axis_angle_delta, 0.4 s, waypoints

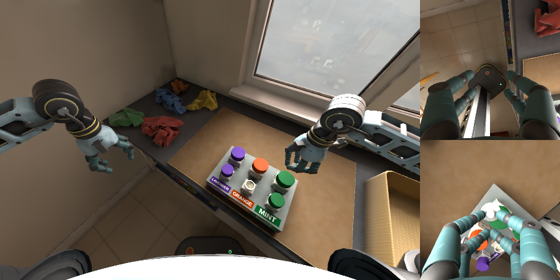R 362 -286 159, 0 1 -100, -100 -6 0, 16, tips 19 -15 131, 19 18 131, -19 6 130, -19 -6 130. L 364 296 193, 0 0 -100, 68 -73 0, 51, tips 19 34 131, 19 -34 131, -19 -34 131, -19 34 131. Base. Head 0 51. Camera 128 0 580, 63 0 -78, 0 -100 0

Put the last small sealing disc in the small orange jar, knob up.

right position: -3.0 12.0 -1.1; rotation: -0.71 -0.67 0.23 0.6; gripper: 0.2; thumb: 0.0 0.6 -0.2; index: 0.0 -1.0 -0.3; middle: 0.0 -0.7 -0.4; ring: 0.0 0.6 -0.3
left position: 0.0 0.0 0.0; rotation: 0.01 0.05 -1.00 0.9; gripper: 5.1; thumb: 0.1 0.1 -0.1; index: 0.0 0.0 -0.1; middle: 0.0 0.0 0.0; ring: 0.0 0.0 0.0
base: 0.0 0.1 0.0
